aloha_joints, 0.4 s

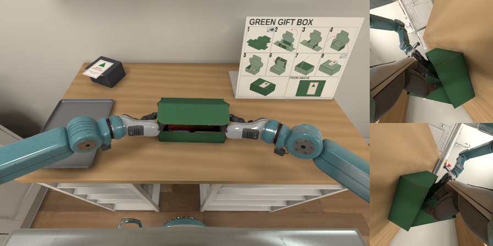R joints 15 53 -34 124 72 -22 -103, 451 -128 97, 89 29 -34, -31 95 0, 0, tips 16 41 122, 20 54 125, 4 53 123. L joints 39 55 -63 122 53 -13 -77, 457 79 97, 87 -35 -35, 37 93 -1, 0, tips 16 -42 122, 21 -54 125, 5 -53 123. Torso joints 345. Base. Head 0 54. Camera 128 0 511, 58 0 -81, 0 -100 0
[0.680, 0.951, -1.094, 2.128, 0.930, -0.235, -1.347, 0.00, 0.016, -0.042, 0.122, 0.021, -0.054, 0.125, 0.005, -0.053, 0.123, 0.254, 0.924, -0.596, 2.172, 1.262, -0.392, -1.799, 0.00, 0.016, 0.041, 0.122, 0.020, 0.054, 0.125, 0.004, 0.053, 0.123, 0.345, 0.000, 0.000, 0.000, 0.000, 0.950]

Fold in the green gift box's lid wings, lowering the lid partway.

[0.693, 0.948, -1.107, 2.122, 0.942, -0.245, -1.350, 0.00, 0.016, -0.068, 0.109, 0.019, -0.026, 0.109, 0.005, -0.049, 0.122, 0.260, 0.924, -0.601, 2.166, 1.269, -0.404, -1.801, 0.03, 0.016, 0.038, 0.122, 0.021, 0.056, 0.126, 0.004, 0.056, 0.123, 0.345, 0.000, 0.000, 0.000, 0.001, 0.950]
